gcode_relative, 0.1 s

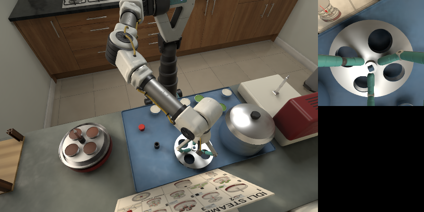R 684 -177 9, 0 0 -100, -87 -49 0, 29, tips 0 -21 167, 18 11 167, -18 10 167. Base. Camera 922 -424 734, -58 21 -79, 36 93 -1

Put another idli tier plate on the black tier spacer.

G91 G1 X0.0 Y0.0 Z0.0 A0.0 B0.0 C0.0 S20.1
M100 (thumb) 0.0 1.0 0.2
M100 (index) -1.1 -1.1 -0.2
M100 (middle) 1.6 -0.6 -0.6
